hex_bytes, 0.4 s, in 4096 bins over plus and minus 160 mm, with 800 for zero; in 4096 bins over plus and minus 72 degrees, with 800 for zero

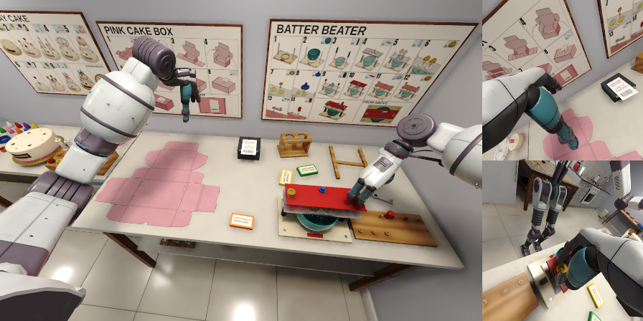R 413 553 350, 2 100 0, -88 2 -48, 20, tips 21 36 153, 34 77 154, 9 77 154. L -199 400 665, 0 100 0, -12 0 -99, 119, tips 21 13 152, 30 -130 154, 6 -130 154. Base. Camera 748, 0 73 68, 100 0 0

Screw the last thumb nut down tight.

7F97F88037FB7FBABCF177EC72683381785C817804852818800800800800800800000800800800800800800800800800800800800
